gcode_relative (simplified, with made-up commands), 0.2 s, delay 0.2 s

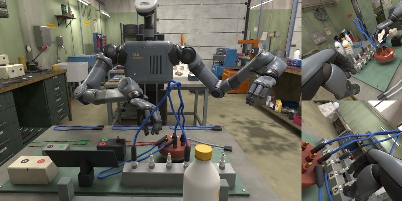R 598 50 156, 46 10 -88, 59 70 39, 30, tips 17 24 124, 26 70 125, 6 70 124, -13 41 66. L 422 470 221, 17 -39 -90, -82 45 -35, 24, tips 17 -27 124, 25 -67 124, 6 -67 124, -13 -40 67. Base. Camera 1281 107 473, -96 -8 -28, -8 100 -1

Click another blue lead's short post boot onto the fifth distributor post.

T1 G91 G1 X4.7 Y-8.1 Z-3.6 A4.3 B4.5 C-0.4 S29.6
